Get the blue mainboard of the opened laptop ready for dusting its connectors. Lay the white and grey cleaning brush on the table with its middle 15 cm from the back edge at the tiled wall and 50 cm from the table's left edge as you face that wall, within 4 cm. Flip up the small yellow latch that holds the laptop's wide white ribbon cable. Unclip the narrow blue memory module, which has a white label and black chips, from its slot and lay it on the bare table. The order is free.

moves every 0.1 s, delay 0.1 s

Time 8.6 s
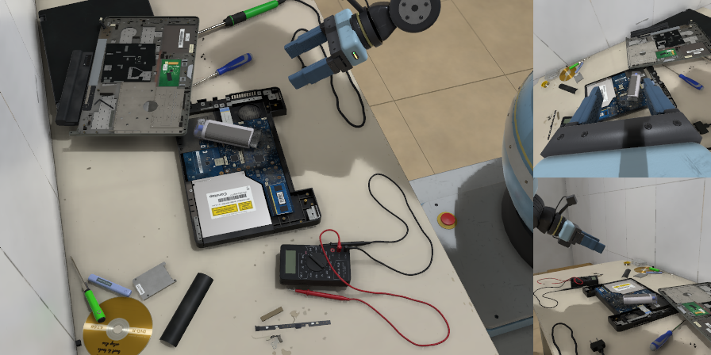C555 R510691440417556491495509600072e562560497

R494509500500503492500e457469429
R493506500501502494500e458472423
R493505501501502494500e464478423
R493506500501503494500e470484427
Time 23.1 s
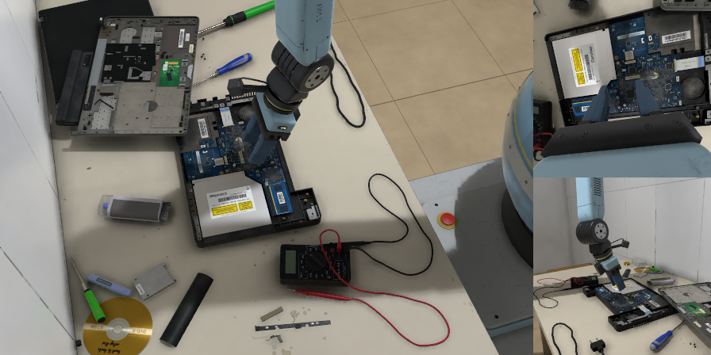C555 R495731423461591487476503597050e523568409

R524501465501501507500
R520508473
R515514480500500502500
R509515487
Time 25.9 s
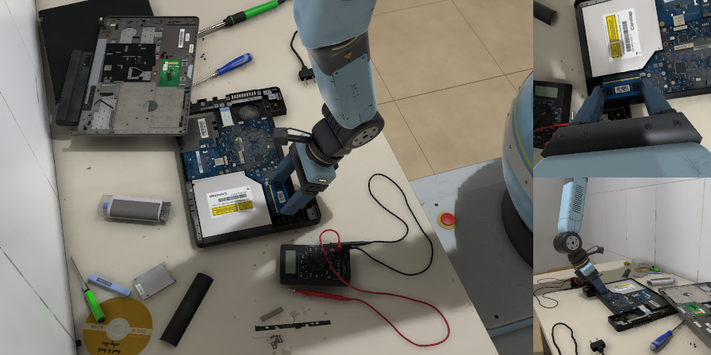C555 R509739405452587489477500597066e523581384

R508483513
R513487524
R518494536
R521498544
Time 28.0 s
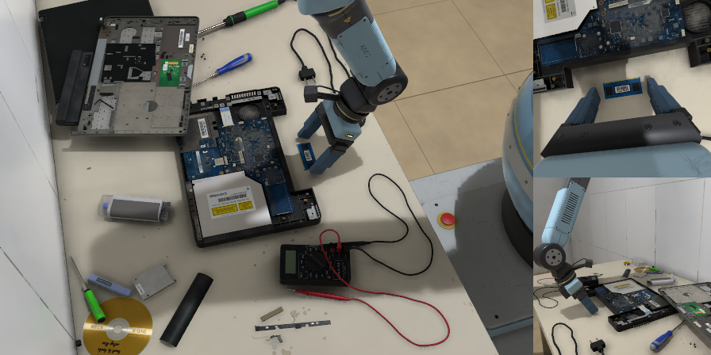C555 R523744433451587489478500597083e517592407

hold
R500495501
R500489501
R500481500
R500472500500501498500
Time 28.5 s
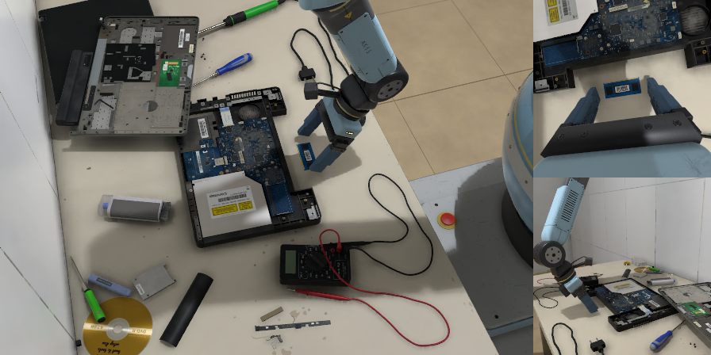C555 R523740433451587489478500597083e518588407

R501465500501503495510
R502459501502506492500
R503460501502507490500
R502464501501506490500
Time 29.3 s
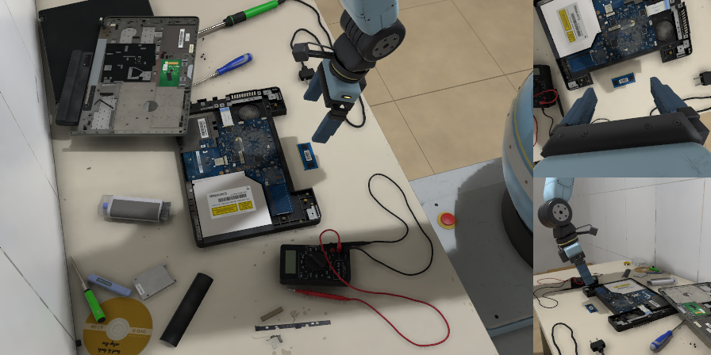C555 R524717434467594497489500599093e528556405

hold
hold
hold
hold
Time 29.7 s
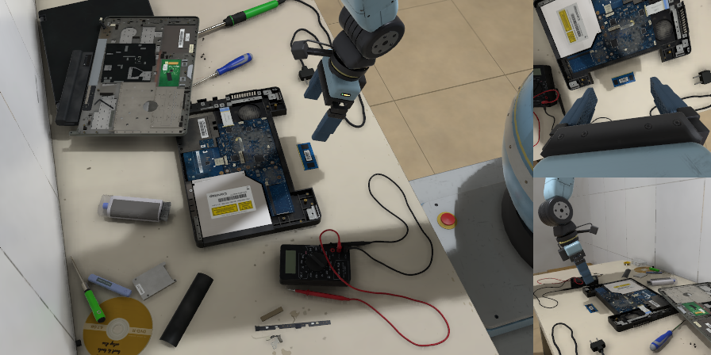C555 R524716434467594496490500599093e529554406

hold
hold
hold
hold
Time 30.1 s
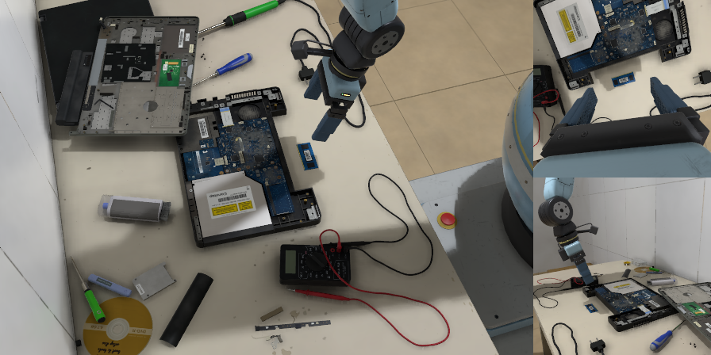C555 R524716434467594496490500599093e529554406

hold
hold
hold
hold
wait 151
done
